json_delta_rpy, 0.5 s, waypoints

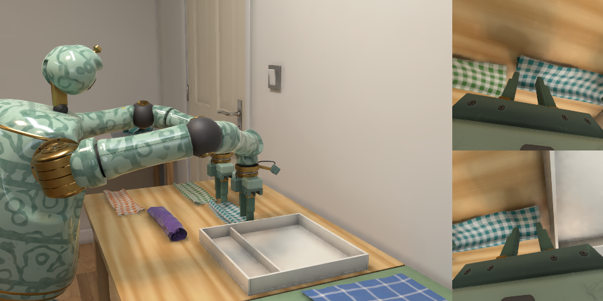R 635 -96 40, -1 0 -100, 1 -100 0, 34. L 637 103 36, -1 0 -100, 1 -100 0, 35. Base. Camera 63 -1299 521, 38 90 -21, 92 -39 -1

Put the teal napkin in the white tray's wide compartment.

{"right": {"position": {"x": -0.7, "y": -1.3, "z": -23.6}}, "left": {"position": {"x": -0.8, "y": -1.3, "z": -18.6}, "grip": 0.31}}
